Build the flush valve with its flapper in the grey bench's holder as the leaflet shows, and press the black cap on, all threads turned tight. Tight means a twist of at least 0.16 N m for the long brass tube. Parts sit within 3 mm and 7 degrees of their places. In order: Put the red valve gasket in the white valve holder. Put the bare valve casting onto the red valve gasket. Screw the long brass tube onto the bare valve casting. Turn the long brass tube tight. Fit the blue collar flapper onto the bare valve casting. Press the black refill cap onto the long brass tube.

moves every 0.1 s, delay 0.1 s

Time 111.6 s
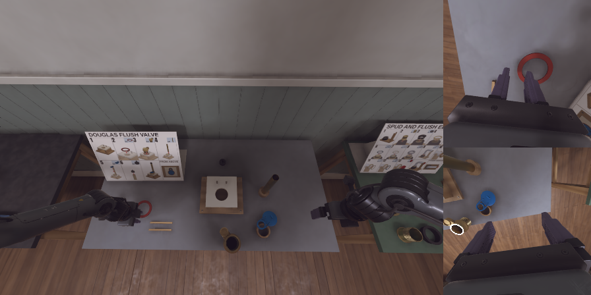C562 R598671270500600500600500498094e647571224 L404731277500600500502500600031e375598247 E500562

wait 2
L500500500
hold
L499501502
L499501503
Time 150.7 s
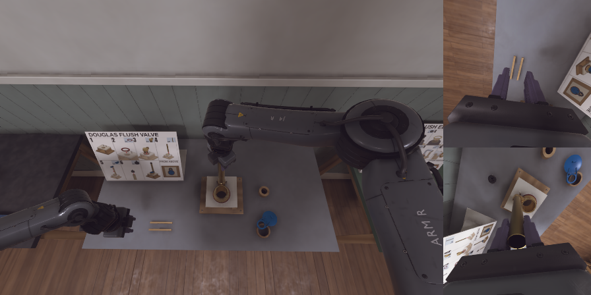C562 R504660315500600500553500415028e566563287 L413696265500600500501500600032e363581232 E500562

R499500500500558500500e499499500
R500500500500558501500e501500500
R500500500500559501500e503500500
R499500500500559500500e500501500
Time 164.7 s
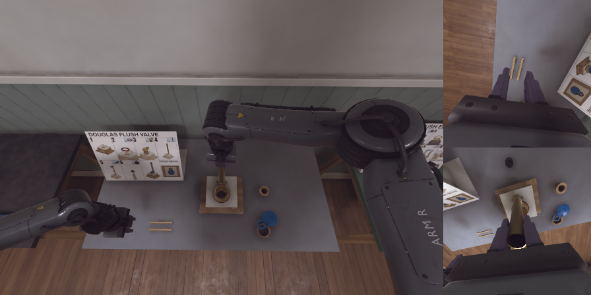C562 R504661315500600500598500479028e566563287 L413695265500600500501500600032e363581232 E500562

R499500499500554500500e500502500
R499500500500555501500e501498500
R500500500500555501500e502497500
R499500500500555500500e499500500
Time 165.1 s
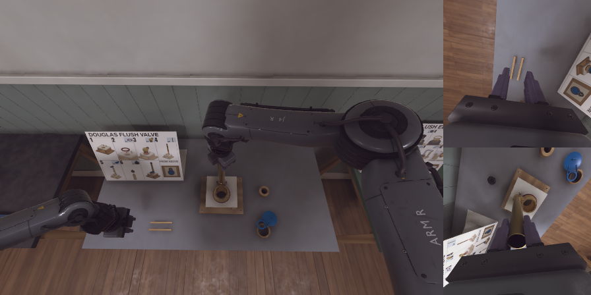C562 R504661315500600500551500414028e566564287 L413696265500600500501500600032e363582232 E500562

R499500500500555500500e500502500
R499500500500554500500e499498500
R500500500500554501500e503501500
R500500500500555500500e500500500
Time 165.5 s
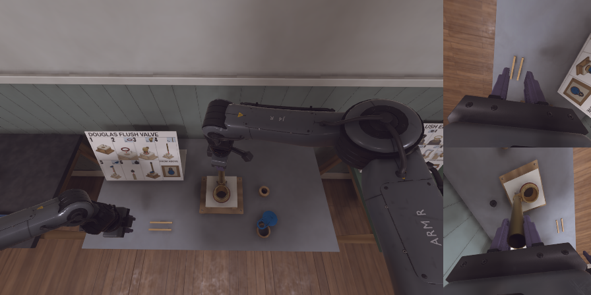C562 R504661315501600500471500404028e565563287 L413695265500600500501500600032e363581232 E500562

R500500500500556500500
R500500500500556500500e504510501
R500500500500552501500e505507501
R500500500500533501500
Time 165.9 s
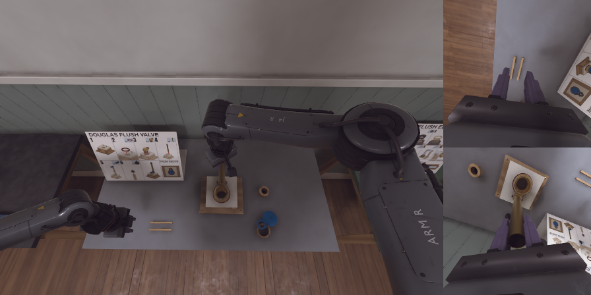C562 R504661315501600500410501456028e566565287 L413696265500600500501500600032e363582232 E500562

hold
R500500500499503501500
hold
R500500499499501500510
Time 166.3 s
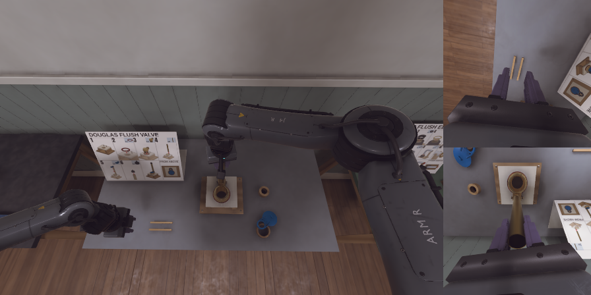C562 R504661315501600501401501483029e566567287 L413696265500600500501500600032e363582232 E500562

R499500499499501500509
hold
hold
R500500500
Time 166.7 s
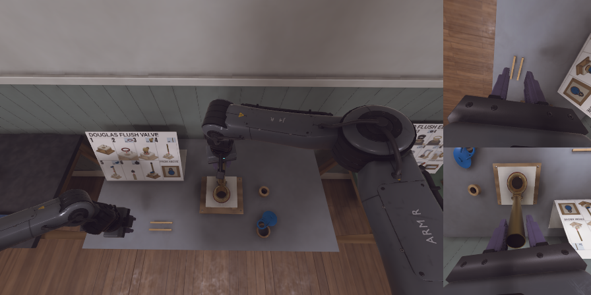C562 R504661315501600500401501484039e566567287 L413696265500600500501500600032e363582232 E500562

hold
hold
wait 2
R500488500e502490500
R500475500e503477499
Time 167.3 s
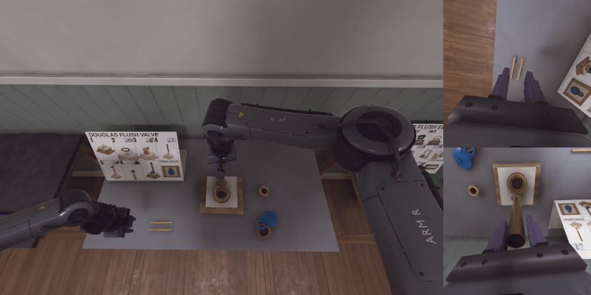C562 R504661315501600499401500485038e566567287 L413696265500600500501500600032e363582232 E500562

R501464501e503467497
R502461499e504466496
R511473494500502501500e513471495
R520490489499504502500
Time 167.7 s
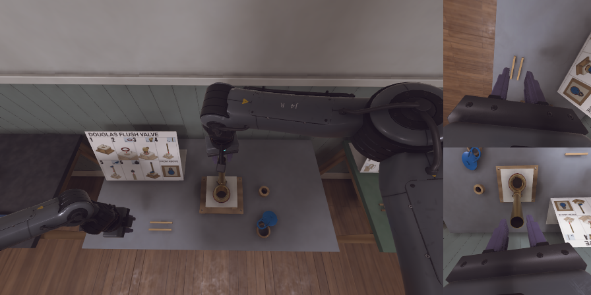C562 R504645314500600500401500485038e567554286 L413696265500600500501500600032e363582232 E500562

R528510483496509503500
R532524481494514505500
R534533480493516505500
R532535481492516505500e544537492
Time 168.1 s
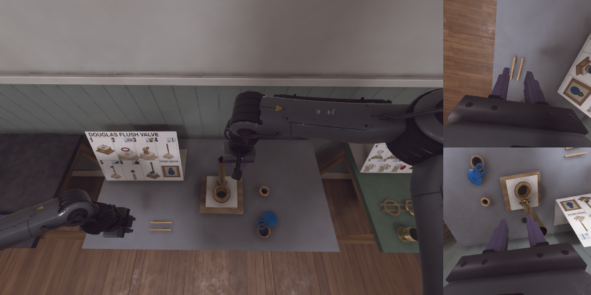C562 R517651307494600494400494501038e583555284 L413695265500600500501500600032e363581232 E500562

R530537481492517505500e545554486
R530538481492517505500e543561480
R530539481491517504500e538555475
R529539483491517503500e531546473
